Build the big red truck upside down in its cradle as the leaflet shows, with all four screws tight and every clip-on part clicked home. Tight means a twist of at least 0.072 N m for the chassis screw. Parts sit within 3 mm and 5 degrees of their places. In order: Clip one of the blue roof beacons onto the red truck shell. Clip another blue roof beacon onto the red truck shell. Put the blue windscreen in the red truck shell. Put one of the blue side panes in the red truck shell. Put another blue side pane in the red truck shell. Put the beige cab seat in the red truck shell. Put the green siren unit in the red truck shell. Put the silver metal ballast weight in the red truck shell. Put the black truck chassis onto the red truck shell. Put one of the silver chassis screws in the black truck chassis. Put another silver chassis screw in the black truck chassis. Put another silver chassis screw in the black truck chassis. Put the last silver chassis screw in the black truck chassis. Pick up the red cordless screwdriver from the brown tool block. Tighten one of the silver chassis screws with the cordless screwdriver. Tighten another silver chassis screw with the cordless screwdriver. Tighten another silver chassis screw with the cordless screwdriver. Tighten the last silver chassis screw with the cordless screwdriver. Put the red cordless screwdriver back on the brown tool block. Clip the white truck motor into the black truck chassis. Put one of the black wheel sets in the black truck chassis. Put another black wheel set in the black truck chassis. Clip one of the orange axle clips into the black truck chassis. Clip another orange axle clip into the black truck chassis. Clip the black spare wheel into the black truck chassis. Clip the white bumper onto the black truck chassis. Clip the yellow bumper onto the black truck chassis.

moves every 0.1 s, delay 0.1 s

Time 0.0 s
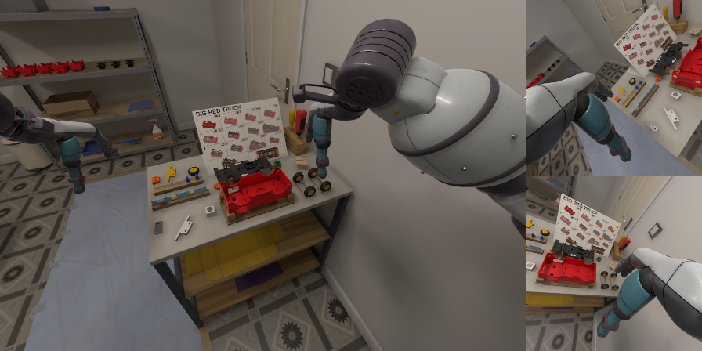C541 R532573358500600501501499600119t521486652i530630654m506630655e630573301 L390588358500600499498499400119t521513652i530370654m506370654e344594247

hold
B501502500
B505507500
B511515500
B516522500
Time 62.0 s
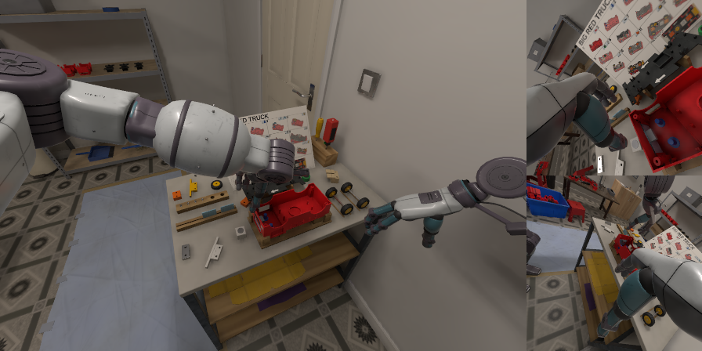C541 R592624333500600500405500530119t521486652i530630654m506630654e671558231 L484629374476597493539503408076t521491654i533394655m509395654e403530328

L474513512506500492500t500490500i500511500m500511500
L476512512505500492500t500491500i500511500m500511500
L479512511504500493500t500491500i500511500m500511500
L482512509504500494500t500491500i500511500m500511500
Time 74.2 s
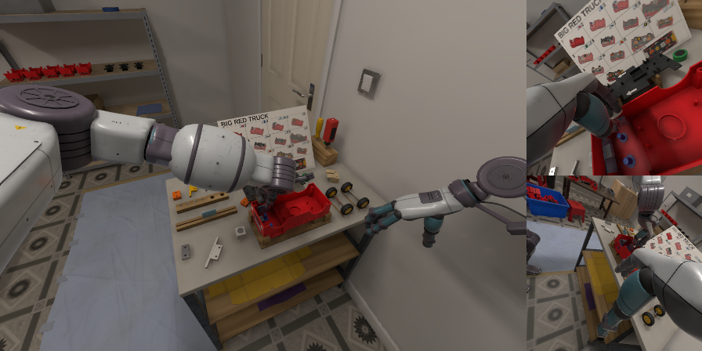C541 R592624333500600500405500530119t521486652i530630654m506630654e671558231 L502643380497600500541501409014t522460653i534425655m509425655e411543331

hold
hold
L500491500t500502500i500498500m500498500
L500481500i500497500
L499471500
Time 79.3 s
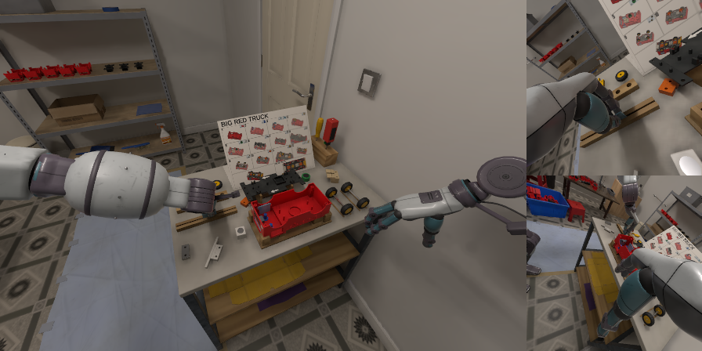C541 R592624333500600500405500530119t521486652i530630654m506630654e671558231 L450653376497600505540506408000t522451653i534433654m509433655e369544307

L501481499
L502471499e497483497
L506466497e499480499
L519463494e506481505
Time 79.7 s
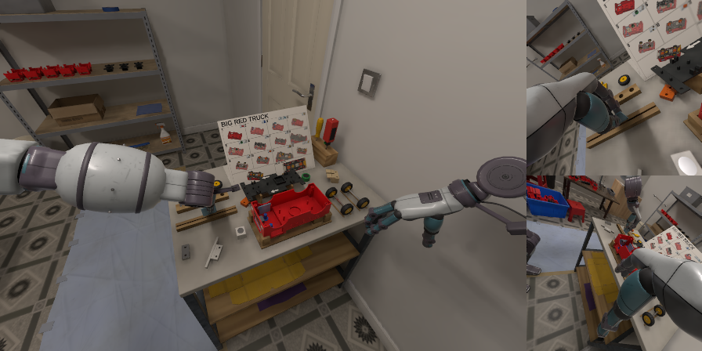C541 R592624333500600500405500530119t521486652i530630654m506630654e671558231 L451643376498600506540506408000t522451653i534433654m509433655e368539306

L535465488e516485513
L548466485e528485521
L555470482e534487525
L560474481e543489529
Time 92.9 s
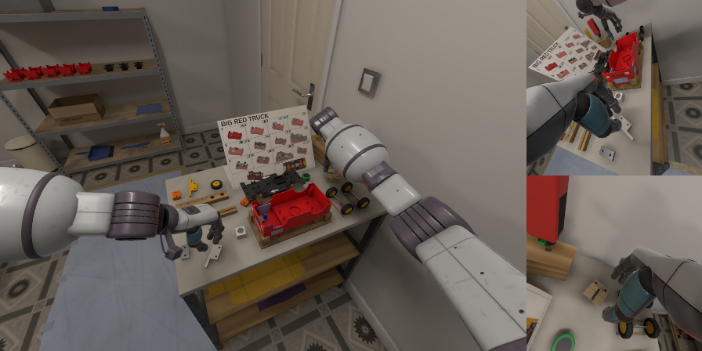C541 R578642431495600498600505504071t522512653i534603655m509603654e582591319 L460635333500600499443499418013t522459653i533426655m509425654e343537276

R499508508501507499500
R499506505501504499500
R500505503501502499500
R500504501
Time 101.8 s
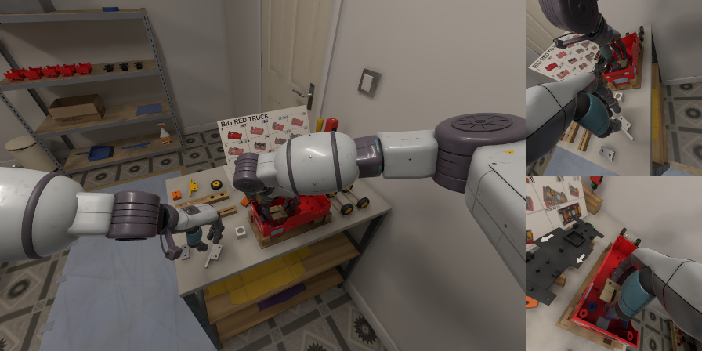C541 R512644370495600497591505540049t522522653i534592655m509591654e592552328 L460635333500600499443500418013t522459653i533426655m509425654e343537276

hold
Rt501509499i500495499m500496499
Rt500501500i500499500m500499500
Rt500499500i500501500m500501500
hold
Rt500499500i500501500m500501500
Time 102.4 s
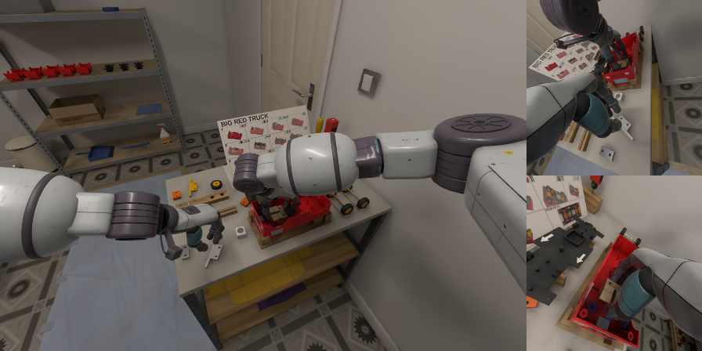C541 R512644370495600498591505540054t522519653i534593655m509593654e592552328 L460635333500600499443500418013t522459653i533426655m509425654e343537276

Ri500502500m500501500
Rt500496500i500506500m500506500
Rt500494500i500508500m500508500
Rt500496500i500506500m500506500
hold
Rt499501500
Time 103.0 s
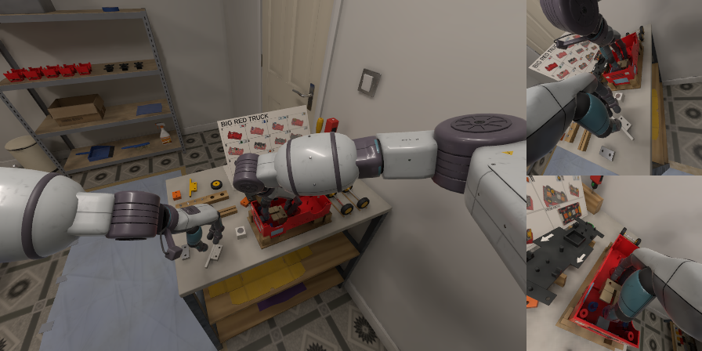C541 R512644370495600498591505540065t521515653i534601655m509600654e592552328 L460635333500600499443500418013t522459653i533426655m509425654e343537276

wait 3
R500492500t500502500i500498500m500498500
R500482500t500505500i500495500m500495500
R501472502500499500500i500498500m500498500e504482500
R503469506500497500500t500501500i500499500e506479499
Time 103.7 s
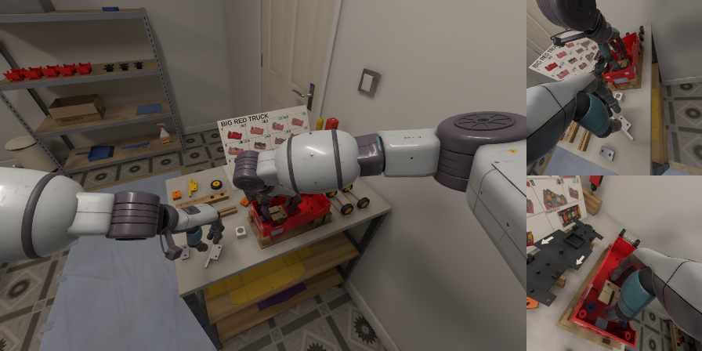C541 R512639370495600498591505540059t521518653i534598655m509597654e593549327 L460635333500600499443500418013t522459653i533426655m509425654e343537276

R511472519500491499500i500499500m499500500e511478497
R519480534500485499500t500506500i499496500m500496500e516480494
R526489547501479499500t500501500i500499500m500499500e521483492
R530494554502476499500t500504500i500498500m500498500e523486490
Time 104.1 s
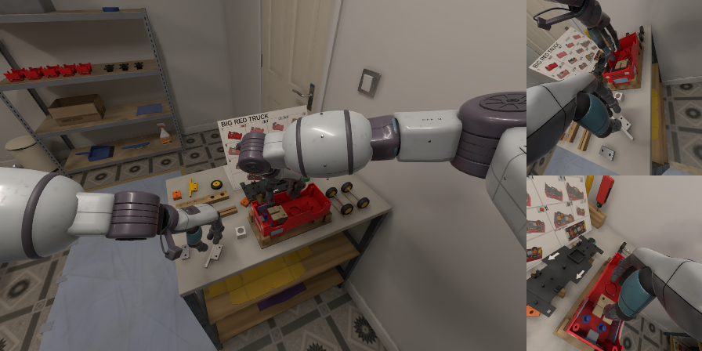C541 R518629380497600497584504554054t521521654i533596655m509596654e600540326 L460635333500600499443500418013t522459653i533426655m509425654e343537276

R532500555502475499500t500498500i500501500m500501500e524493489
R532502556503475499500e522496489
R532507555503474499500e520501490
R531510555503474500500e518505491
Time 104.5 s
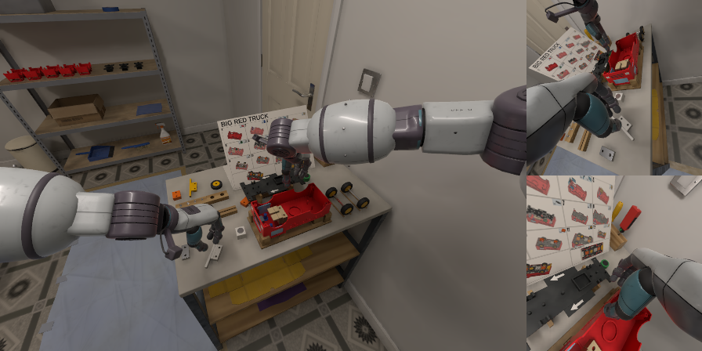C541 R530630403500600498559502581055t521520654i533596655m509596654e607538322 L460635333500600499443500418013t522459653i533426655m509425654e343537276

R532515555504475500500e514510493
R530519552504476500500e509513495
R526522544504480501500e505516497
R521524534503484501500e501518499
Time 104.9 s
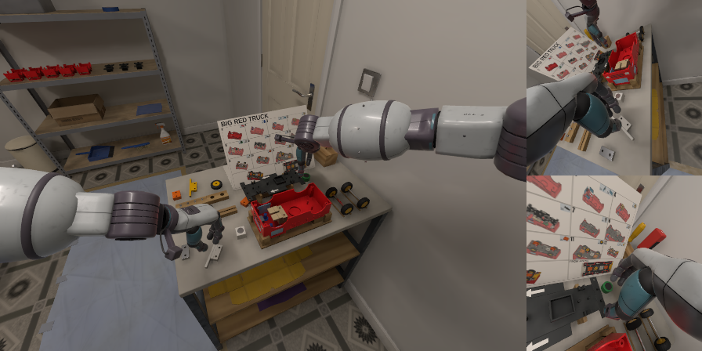C541 R543636425502600500527499596056t521520654i533596655m509596654e610542320 L460634333500600499443500418013t522459653i533426655m509425654e343537276

R514524522503490501500e499517500
R508521514502494501500
R503518506502497501500
R501514502
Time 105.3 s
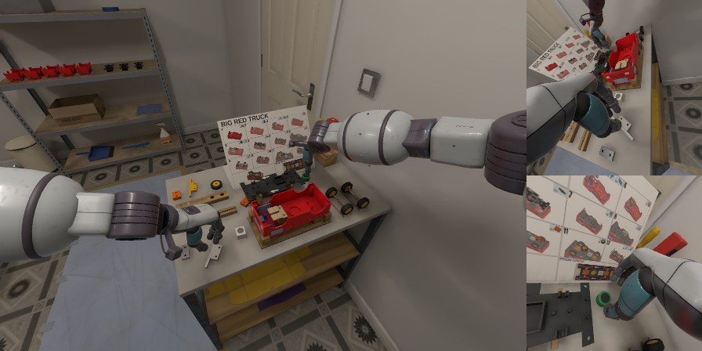C541 R548645434501600502514498599056t521520654i533596655m509596654e609548321 L460635333500600499443500418013t522459653i533426655m509425654e343537276

R500510501501500500500
R500507501
R499506500
R499505499
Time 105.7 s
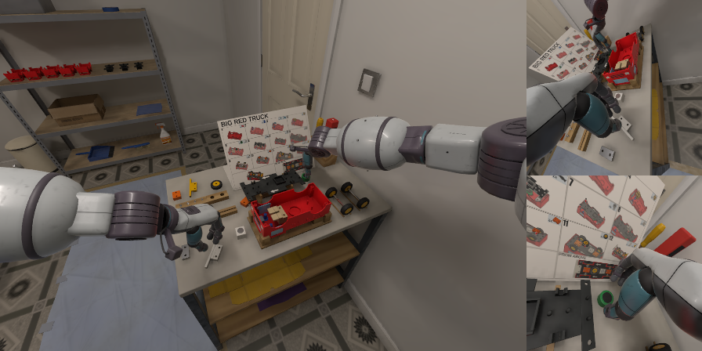C541 R548649435500600503514497599056t521520654i533596655m509596654e608551321 L460635333500600499443500418013t522459653i533426655m509425654e343537276

hold
hold
hold
R500508499
R499515498
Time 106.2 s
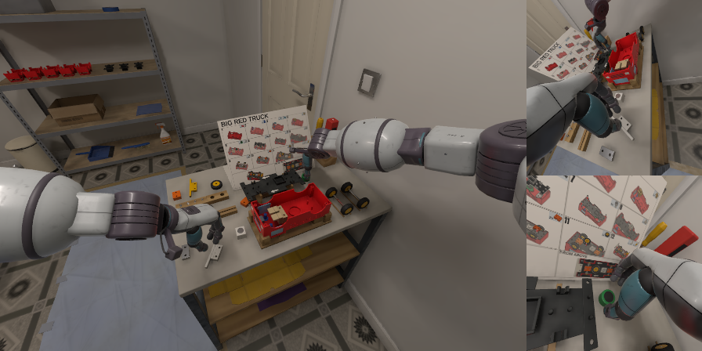C541 R548650434500600503514497599056t521520654i533596655m509596654e608552321 L460635333500600499443500418013t522459653i533426655m509425654e343537276

R499517498e496507501
R499512500e496504502
R500510500
R500510499
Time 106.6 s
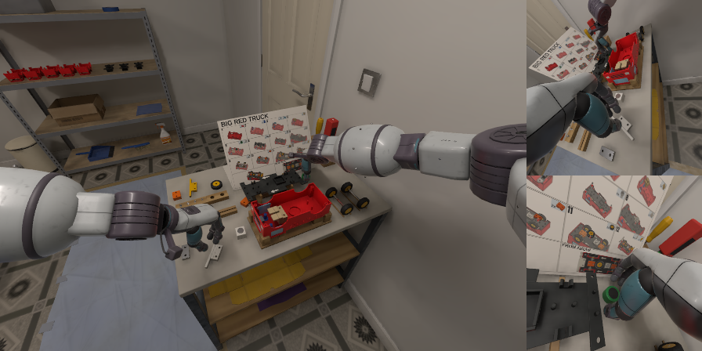C541 R547656434500600503514497599056t521520654i533596655m509596654e606554321 L460635333500600499443500418013t522459653i533426655m509425654e343537276

hold
hold
hold
Rt500504500i500497500m500497500
Rt500506500i500495500m500495500
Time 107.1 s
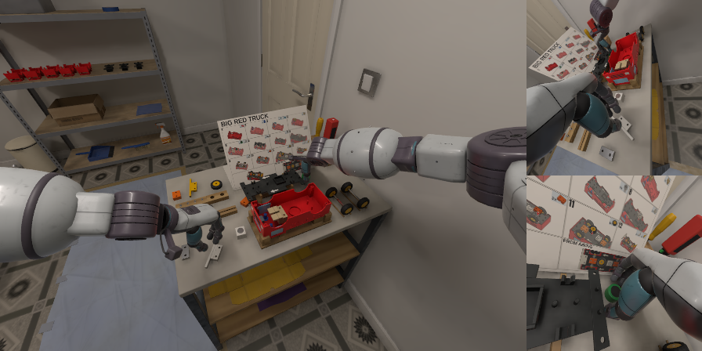C541 R547658434500600503514497599055t521520654i533596655m509596654e606555321 L460634333500600499443500418013t522459653i533426655m509425654e343537276

hold
Rt500505500i500495500m500495500
Rt500505500i500495500m500495500
Ri500495500m500495500
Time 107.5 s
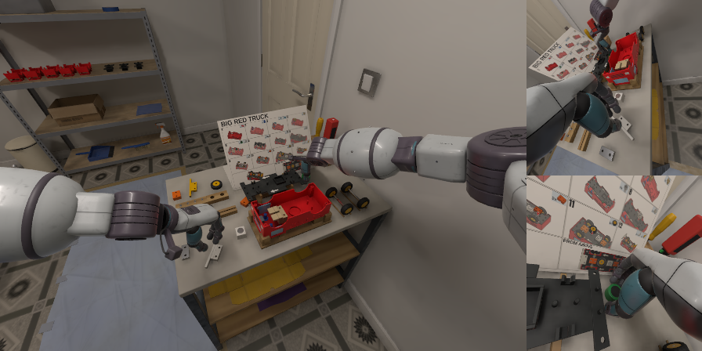C541 R547658434500600503514497599042t521527654i533589655m509589654e606555321 L460635333500600499443500418013t522459653i533426655m509425654e343537276

Rt500505500i500495500m500495500
Rt500505500i500495500m500495500
Rt500505500i500495500m500495500
Rt500500499i500495500m500501500
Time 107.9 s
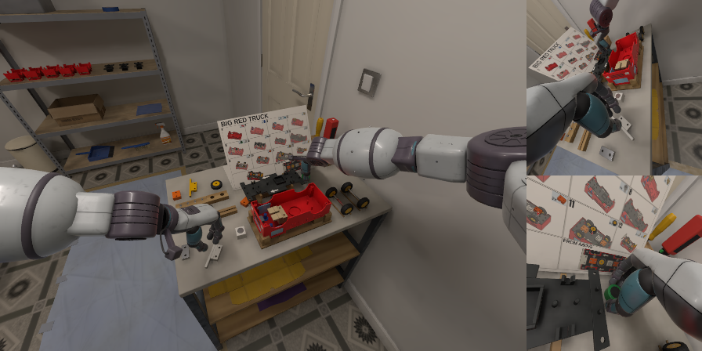C541 R547657434500600503514497599034t521530654i533584655m509585655e606555321 L460634333500600499443500418013t522459653i533426655m509425654e343537276

Rt500505498i500499499m500498499
Rt501512497i500497499m500495498
Rt501517496i499495498m500493497
Rt501513498i499495499m500494498
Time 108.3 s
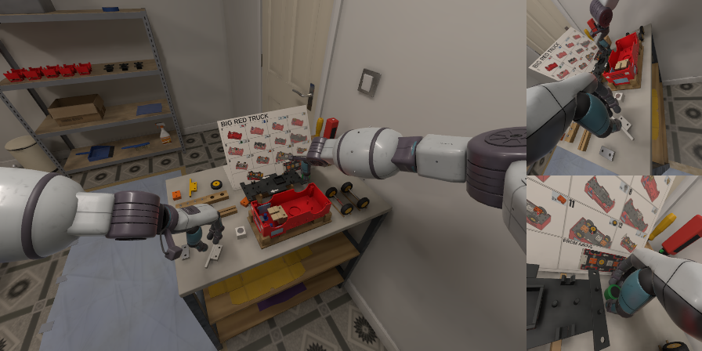C541 R547658434500600503514497599032t522532653i534583654m509585654e606555321 L460635333500600499443500418013t522459653i533426655m509425654e343537276

hold
hold
hold
R500492500
R500481500
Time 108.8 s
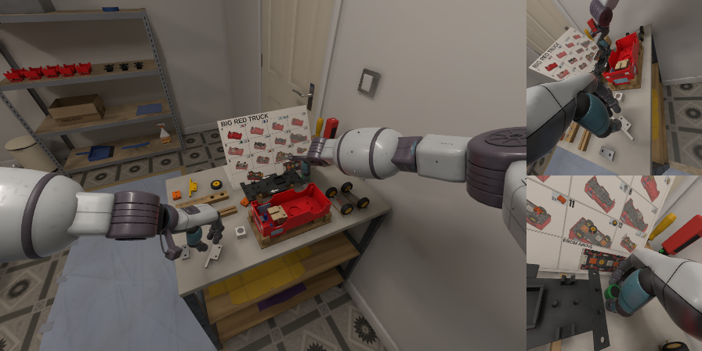C541 R547657434500600503514497599032t522532653i534584655m509585654e607555321 L460635333500600499443500418013t522459653i533426655m509425654e343537276

R500469498500501500500t501513497i499494498m500493498e508481498
R498463492500503500500e511476496
R492457480500506500500t501514497i499493499e515473493
R487457467500509500500t501516496m499492497e517473491
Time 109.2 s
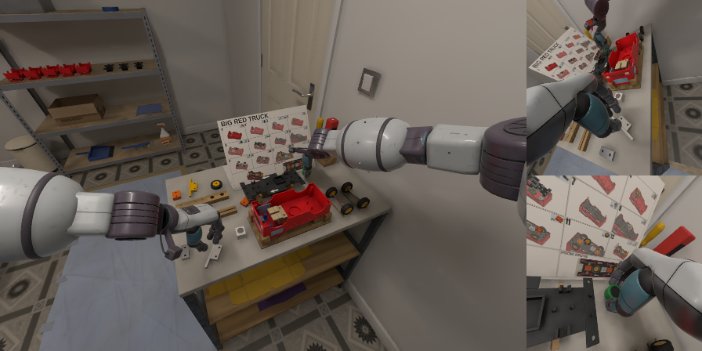C541 R547644431500600504517496598032t522532653i533583654m509585654e611546319 L460634333500600499443500418013t522459653i533426655m509425654e343537276

R484461455499511500500i499492498e516475491
R482469448499513500500e512479493
R480477444498515500500e506484496
R479484442498516499500e501489499
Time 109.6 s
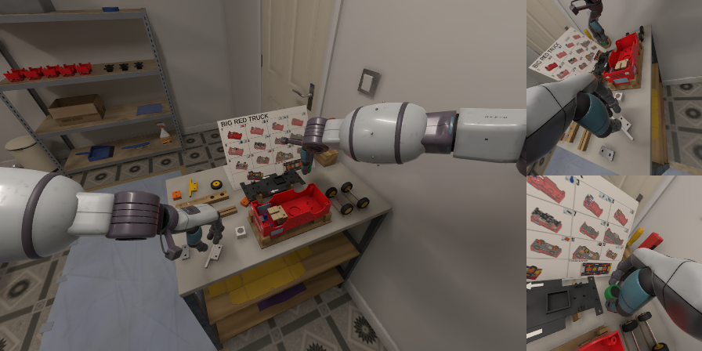C541 R540629412500600505533495594031t522532653i533583654m508585654e617537316 L460634333500600499443500418013t522459653i533426655m509425654e343537276

R478491440498516499500e498494501
R478499440498516499500e492499505
R481508447498514499500e489505507
R484516457498511499500e487510508
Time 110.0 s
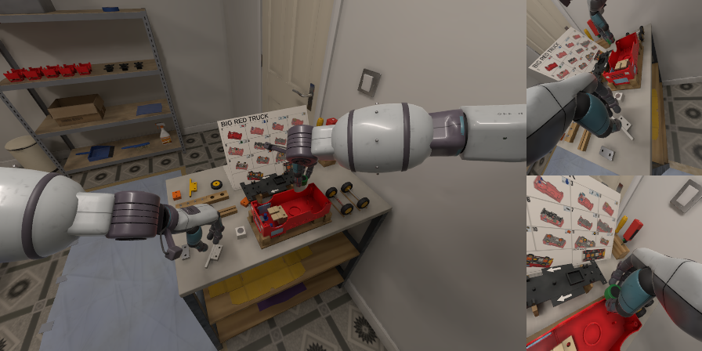C541 R532626388501600504554496584031t522532653i533583654m508585654e616536317 L460635333500600499443500418013t522459653i533426655m509425654e343537276

R490522472498508499500e489513507
R494523485e491513506
R497520494e494511504
R499516497499501500500e496508502
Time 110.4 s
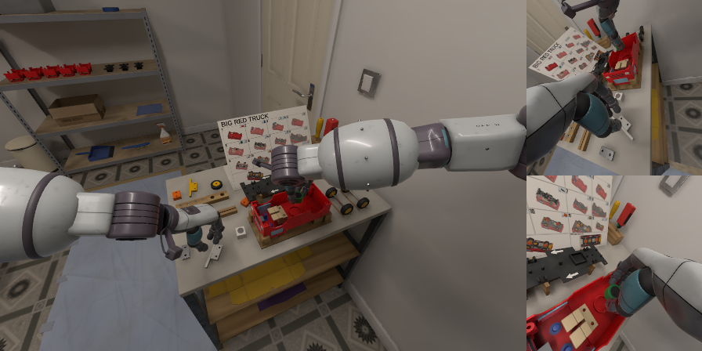C541 R528634377502600503561496579031t522532653i533583654m508585654e613542319 L460635333500600499443500418013t522459653i533426655m509425654e343537276

R500510499499501500500
R500508499
R500507500
R500504501
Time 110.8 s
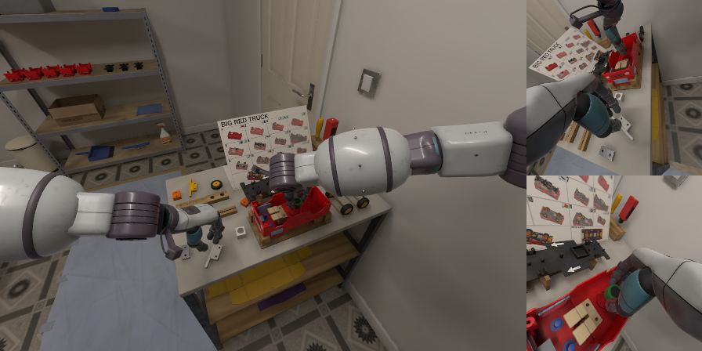C541 R528639377502600502562497579031t522532653i533583654m508585654e612544320 L460635333500600499443500418013t522459653i533426655m509425654e343537277

R500502500
hold
hold
hold
R500505500
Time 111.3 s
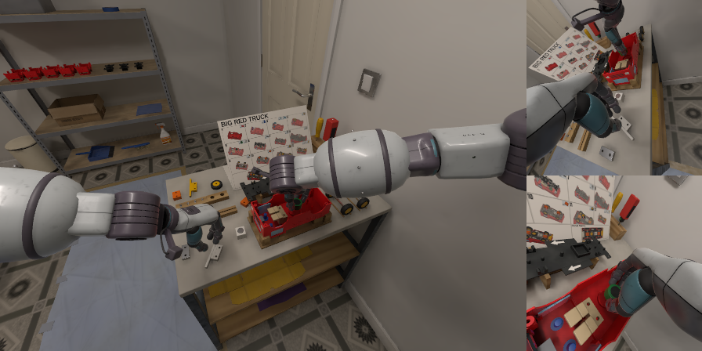C541 R528639377502600502562497579031t522532653i533583654m508585654e612544319 L460635333500600499443500418013t522459653i533426655m509425654e343537276

R500510500500500501500
R500512500
R500508500
R500506499
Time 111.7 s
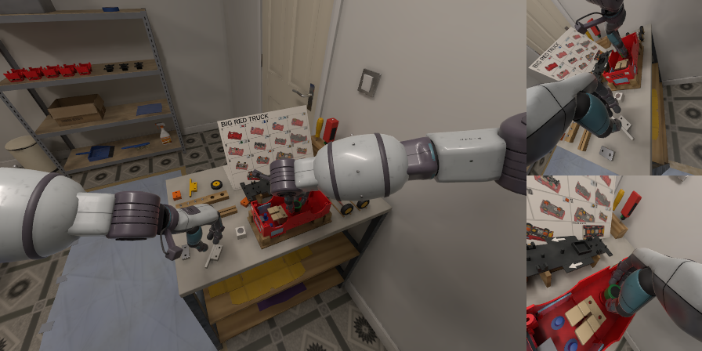C541 R528643377502600502562498579031t522532653i533583654m508585654e612547319 L460635333500600499443500418013t522459653i533426655m509425654e343537276

R500506499
hold
hold
hold
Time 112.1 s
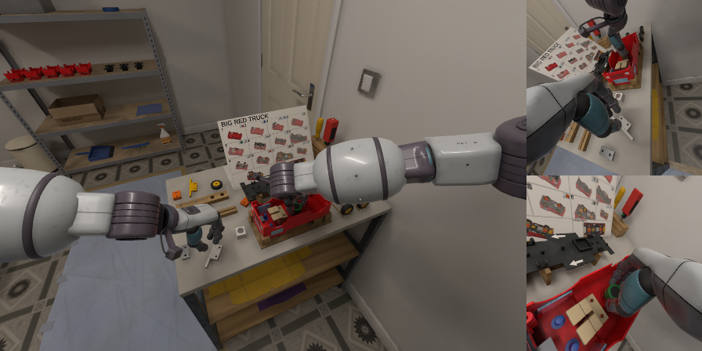C541 R528645377502600502562498579031t522532653i533583654m508585654e611548319 L460635333500600499443500418013t522459653i533426655m509425654e343537276

R500500500
R500502500
R500504500
R500504500e497498502
R500504500e498498502
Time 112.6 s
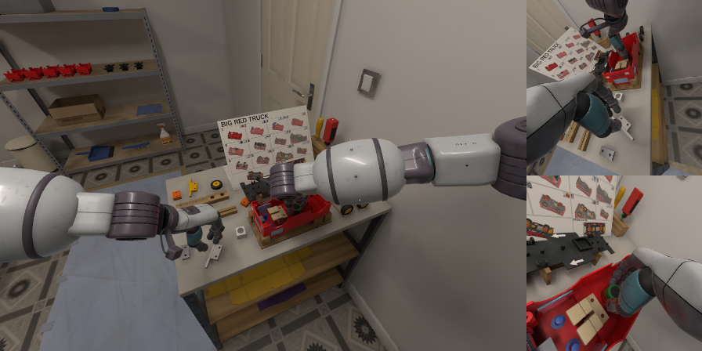C541 R528646377502600502562498579031t522532653i533583654m508585654e611548320 L460635333500600499443500418013t522459653i533426655m509425654e343537276

R500504500e499501501
R500505500
hold
hold
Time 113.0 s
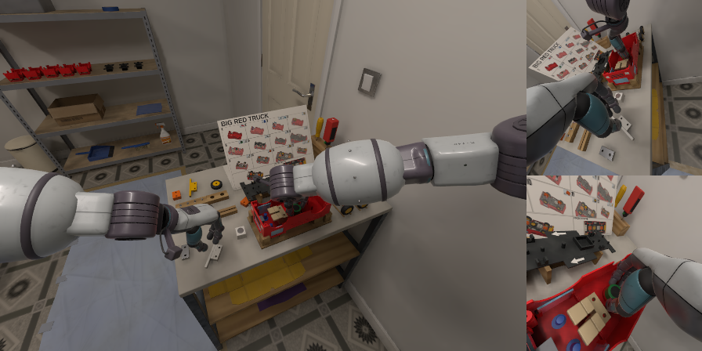C541 R528647377502600502562497579031t522532653i533583654m508584654e611548320 L460634333500600499443500418013t522459653i533426655m509425654e343537276

hold
hold
Rt500508498i500496499m500496499
Rt500501500i500499500m500499500
Rt500499500i500501500m500501500
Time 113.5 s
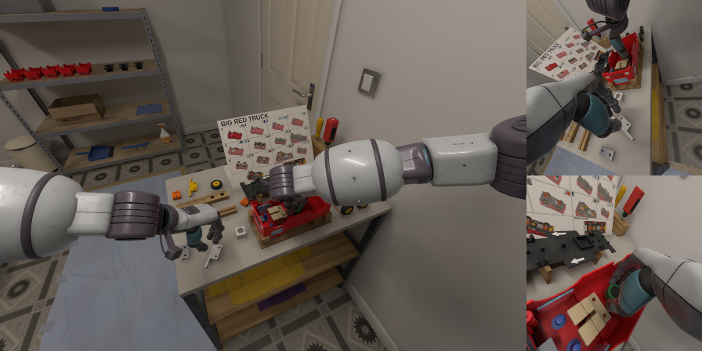C541 R528647377502600502562497579032t521531653i534583654m508584654e611548320 L460634333500600499443500418013t522459653i533426655m509425654e343537276

R500502500
Rt500500499i500502500m500502500
Rt500499500
Rt500498500i500503500m500504501
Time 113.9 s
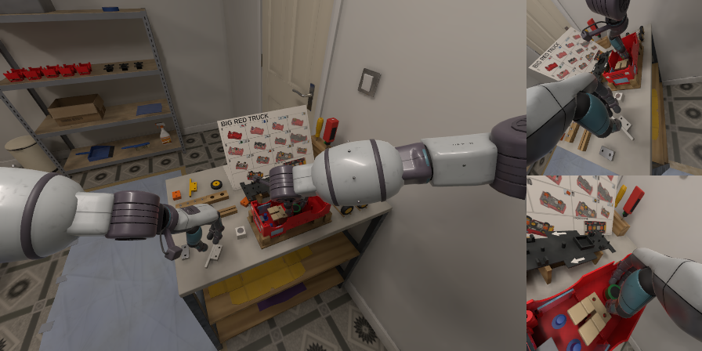C541 R528647377502600502562497579035t522529653i534585654m508585653e610548320 L460634333500600499443500418013t522459653i533426655m509425654e343537276

Rt500498500m500505501
hold
Rm500505501
Rt500499500m500501500
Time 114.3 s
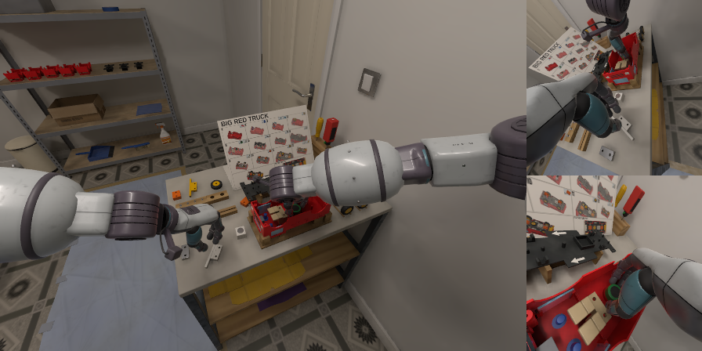C541 R528647377502600502562498579040t521528653i534587654m508590654e611548320 L460634333500600499443500418013t522459653i533426655m509425654e343537276

Rm500498500
Rm500497500
Lt499502501i500497501m500501500
Rt500498500 Lt499513503i499484504m499508495
Lt499532503i496465503m498522471
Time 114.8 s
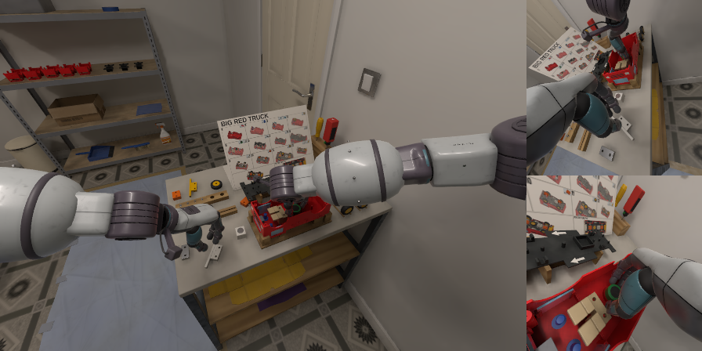C541 R528647377501600502562498579039t521528653i534587654m508588654e611548320 L460634333500600499443500418015t521460653i533424655m509425654e343537276

Rt501498500 Lt500544500i493457499m499519452
Lt501542496i490461494m500511449
Lm501501470
Li495490497m501500488
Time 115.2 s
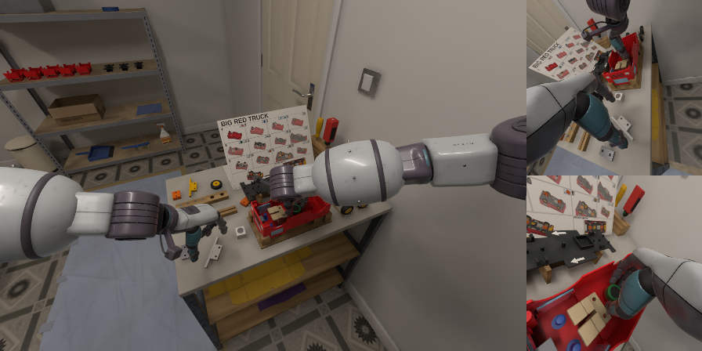C541 R528647377501600502562498579040t521527653i534587654m508588654e611548320 L460634333500600499443500418074t521506654i525376655m507447601e343537276

Lm501499495
hold
hold
Rt501499501
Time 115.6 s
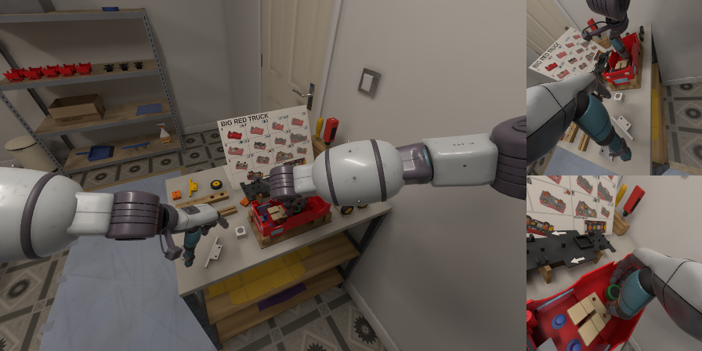C541 R528647377501600502562498579040t521527653i534587654m508588654e611548320 L460634333500600499443500418085t522513652i522370653m509445593e343537276

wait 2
R500491500 L491504503500491500500t500492501i500503501
R500481500500500499500 L482508505501482500500t500488501i500506502e494510491
R499470500 L473513507501473499500t500486501i500509502e495514490
R499465500500499500500t499501499i500501500m501501500 L467517509501468499500t500488500i500511501e496515492
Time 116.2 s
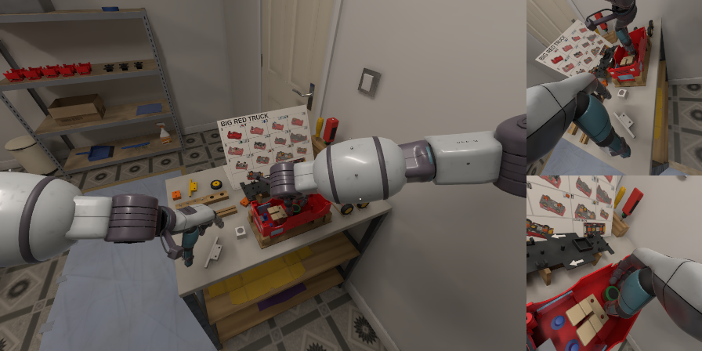C541 R528642377502600502562497579041t522526654i534587654m508588654e611544319 L455637334500600500458500409074t522504653i522374654m509445593e341540273

R501462503500493500500 L464520510500465500500t499489500i499511500
R505464506499486500500e518475489 L466521510500465501500t499489500i499510499
R509468510499477500500e527475482 L471520509501470501500t500491500i500510500
R511473513499469500500e533479476 L477519507501476501500t500493500i500510500
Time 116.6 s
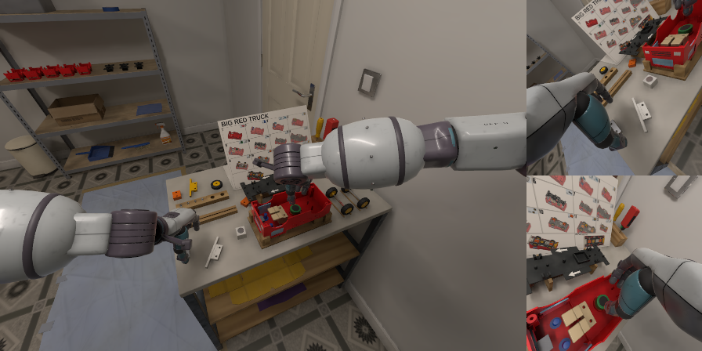C541 R529627378502600502550497586041t522527653i534588654m509588654e619534315 L441645338502600500505500400052t521490653i521389655m509445593e342547273

R512477514500465501500e537483471 L484515505501483501500i500505500
R512479514500464501500e533486472 L490512503500489501500t500497500i500504500
R512482514500465501500e530489473 L494510501500494501500t500501500i500501500
R511484515499465501500e524490477 L496508501500497501500t501495500i501507500m500500498
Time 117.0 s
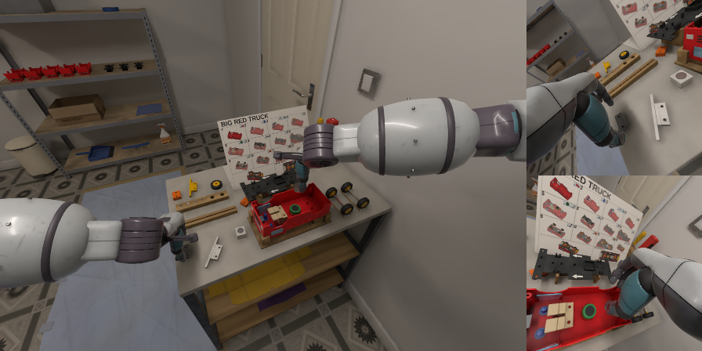C541 R533618384502600502502498600041t521527653i534588654m509588654e632528304 L435651340501600500527500404043t521485653i521397655m509445593e343550275

R511485515499466501500e518487481 L498505501500498501500t500499500i500503500m500501500
R511487513499468502500e512485486 L499505500t500495500i500504500
R510487513500471502500e507484490 Lt500501500i500499500m500500501
R509489512500474501500 L500501500i500499500
